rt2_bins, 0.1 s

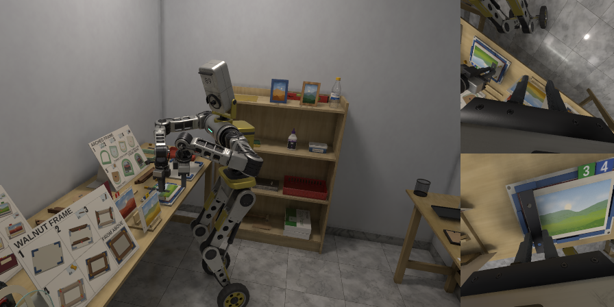R 394 92 74, -1 -1 -100, -51 -86 1, 21. L 338 368 238, -5 -26 -96, 19 95 -26, 36. Base. Camera 611 1634 846, -34 -88 -34, -94 34 6

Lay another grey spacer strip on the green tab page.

0 128 130 124 128 128 128 254 128 128 128 128 128 128 172 128 128 128
